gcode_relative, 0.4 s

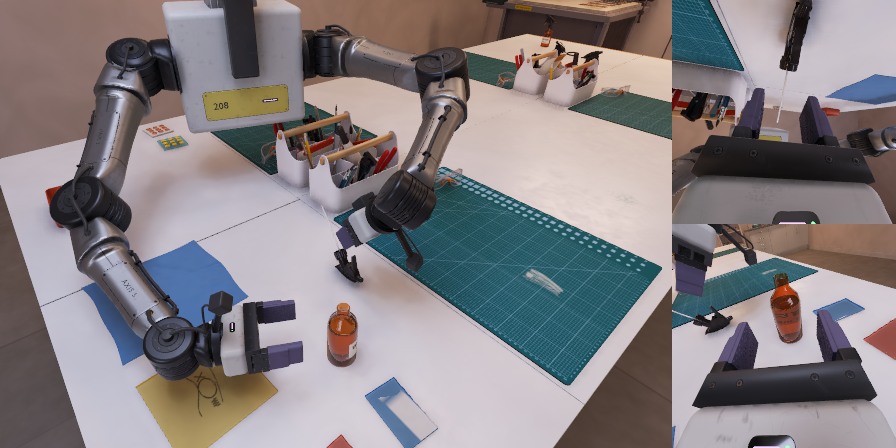R 686 -71 87, 16 99 -2, 99 -16 2, 74. L 527 106 116, -61 -19 -77, 30 -95 0, 46. Base. Camera 1089 -164 593, -75 30 -59, 37 93 2

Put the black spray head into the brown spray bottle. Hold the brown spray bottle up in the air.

T1 G91 G1 X1.5 Y7.5 Z-24.9 A1.0 B0.9 C-0.5 S74.0
T2 G91 G1 X1.0 Y-2.0 Z-17.5 A0.0 B0.3 C0.0 S45.6
